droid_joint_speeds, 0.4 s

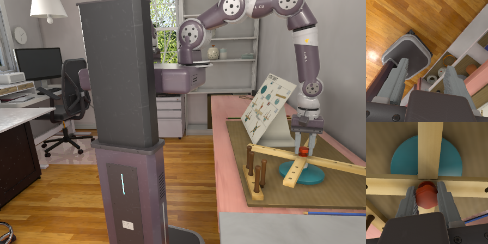R joints 91 61 15 91 -2 12 -87, 52 -583 104, -1 0 -100, -4 -100 0, 31. L joints 0 24 21 101 0 34 40, 442 189 313, 0 0 -100, 65 -76 0, 56. Torso joints 832. Base. Camera -829 -474 472, 89 34 -30, 35 -94 -4

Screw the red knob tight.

[0.00, -0.02, 0.05, -0.05, 0.00, 0.04, 1.92, 0.73, 0.00, 0.00, 0.00, 0.00, 0.00, 0.00, 0.00, 0.40, 0.000, 0.000, 0.000, 0.000]
